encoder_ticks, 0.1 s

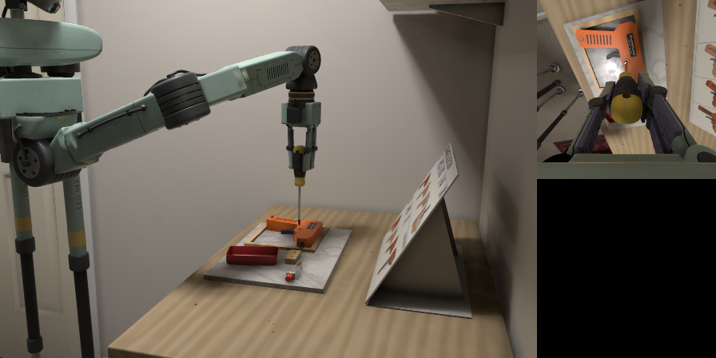R joints -9 111 -84 73 -71 101 -10, 615 432 216, 0 0 -100, 100 8 0, 31. Torso joints 609. Camera 1294 -687 449, -56 80 -21, 82 57 0
1948,3315,1087,2879,1243,3200,1936,31,609

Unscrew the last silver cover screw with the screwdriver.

1952,3338,1058,2883,1274,3177,2282,1,609
